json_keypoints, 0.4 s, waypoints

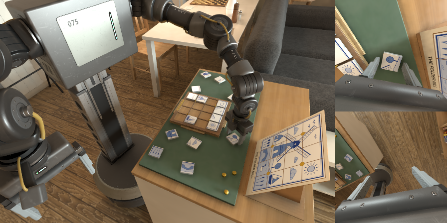R 498 -359 353, 0 0 -100, 0 -100 0, 110. L 629 233 37, 0 0 -100, 93 -36 1, 62. Base. Camera 788 -327 724, -51 51 -70, 75 66 -7
{"right": {"points": [498.3, -358.9, 473.0, 498.5, -293.8, 353.0, 498.4, -423.8, 352.9]}, "left": {"points": [628.0, 233.7, 157.3, 666.8, 218.5, 37.5, 590.2, 248.2, 37.1]}, "base": [0.0, 0.0, 0.000]}

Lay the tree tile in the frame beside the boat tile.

{"right": {"points": [498.1, -358.7, 473.1, 498.3, -293.6, 353.2, 498.2, -423.6, 353.1]}, "left": {"points": [627.8, 233.8, 150.1, 666.9, 218.4, 30.4, 590.4, 248.1, 29.8]}}
